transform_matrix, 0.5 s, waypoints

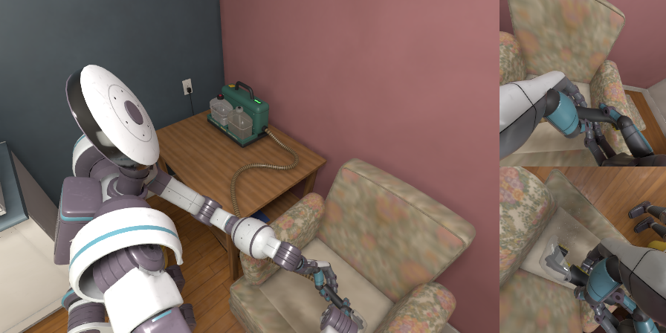R 673 -408 730, 81 40 -42, -48 5 -88, 31, tips 22 30 153, 29 83 154, 6 80 153. L 660 -355 751, 10 -74 -67, -88 -38 28, 25, tips 21 -32 153, 30 -80 154, 6 -76 154. Base. Camera 198 -586 1797, 32 66 -68, 90 -43 0
right matrix: 0.331 -0.477 0.814 0.673 -0.914 0.054 0.403 -0.408 -0.236 -0.877 -0.418 0.730; gripper: 0.031; thumb: 0.022 0.030 0.153; index: 0.029 0.083 0.154; middle: 0.006 0.080 0.153
left matrix: 0.463 -0.881 0.101 0.660 -0.562 -0.380 -0.735 -0.355 0.685 0.284 -0.670 0.751; gripper: 0.025; thumb: 0.021 -0.032 0.153; index: 0.030 -0.080 0.154; middle: 0.006 -0.076 0.154
base: 0.000 0.000 0.000

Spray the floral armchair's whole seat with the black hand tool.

right matrix: 0.333 -0.475 0.815 0.676 -0.917 0.039 0.397 -0.427 -0.220 -0.879 -0.422 0.728; gripper: 0.017; thumb: 0.022 0.066 0.141; index: 0.029 0.059 0.146; middle: 0.006 0.075 0.152
left matrix: 0.462 -0.881 0.101 0.664 -0.556 -0.376 -0.741 -0.372 0.691 0.286 -0.664 0.751; gripper: 0.010; thumb: 0.026 -0.067 0.141; index: 0.030 -0.057 0.146; middle: 0.007 -0.066 0.150
